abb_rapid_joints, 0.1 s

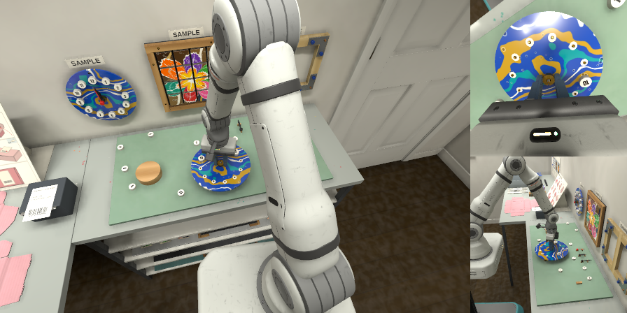R joints -18 35 120 -1 25 33, 487 136 60, 0 -1 -100, 25 97 -1, 23. Torso joints 525. Base. Head -7 53. Camera -3 141 748, 59 -7 -80, -12 -99 0
MoveAbsJ [-17.9,34.6,120.4,-0.9,25.3,33.3], vmax, fine, tool0;
g_MoveTo 23.5;
Set_torso [524.9];
Set_base [0.0,0.0,0.0];
Set_head [-6.8,53.3];

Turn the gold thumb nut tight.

MoveAbsJ [-18.0,34.6,120.5,-1.1,25.0,64.6], vmax, fine, tool0;
g_MoveTo 0.3;
Set_head [-6.7,53.2];
